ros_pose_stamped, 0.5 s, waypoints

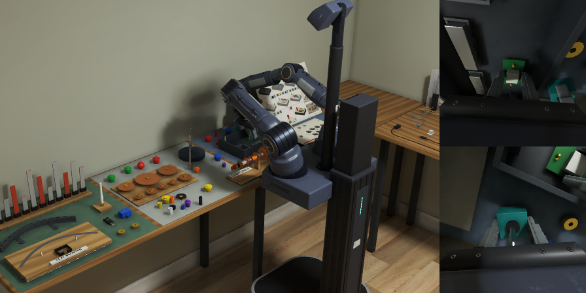R 669 -195 32, 0 0 -100, -45 89 0, 49. L 552 -143 32, 1 -40 -92, 100 1 0, 30. Base. Camera -1454 1953 1372, 66 -61 -44, -68 -73 0
right_pose: {position: {x: 0.6688, y: -0.1953, z: 0.0320}, orientation: {x: 0.234, y: -0.972, z: 0.001, w: 0.001}}
right_gripper: {position: 0.0495}
left_pose: {position: {x: 0.5518, y: -0.1426, z: 0.0320}, orientation: {x: 0.690, y: 0.694, z: -0.143, w: 0.146}}
left_gripper: {position: 0.0301}
base: {forward: 0.0000, left: 0.0000, turn_left: 0.000}

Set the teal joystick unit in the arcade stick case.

right_pose: {position: {x: 0.6659, y: -0.1928, z: 0.0587}, orientation: {x: 0.220, y: -0.976, z: 0.002, w: 0.001}}
right_gripper: {position: 0.0447}
left_pose: {position: {x: 0.5452, y: -0.1305, z: 0.0553}, orientation: {x: 0.678, y: 0.707, z: -0.139, w: 0.145}}
